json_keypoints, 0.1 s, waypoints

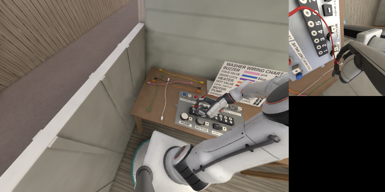R 447 -32 128, 28 76 -58, -78 -17 -60, 0, tips 25 54 154, 29 83 157, 9 64 89, -14 61 79, -31 60 72. Base. Head 22 56. Camera 7 182 751, 51 21 -83, 37 -93 0
{"arm": {"points": [413.3, -124.1, 197.3, 455.0, -30.7, 133.7, 439.4, -34.1, 121.6], "thumb": [24.9, 53.7, 153.6], "index": [29.3, 82.5, 156.6], "middle": [8.8, 64.2, 88.9], "ring": [-14.2, 60.9, 79.1], "little": [-31.4, 59.5, 71.7]}, "base": [0.0, 0.0, 0.000], "head": [0.381, 0.984]}

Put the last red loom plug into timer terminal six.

{"arm": {"points": [415.5, -161.6, 185.5, 489.4, -81.2, 134.8, 477.5, -83.0, 118.6], "thumb": [27.9, 77.7, 139.6], "index": [30.3, 57.5, 140.6], "middle": [8.8, 64.2, 88.8], "ring": [-14.3, 60.8, 79.2], "little": [-30.6, 59.1, 71.5]}, "base": [-0.1, 0.2, 0.001]}
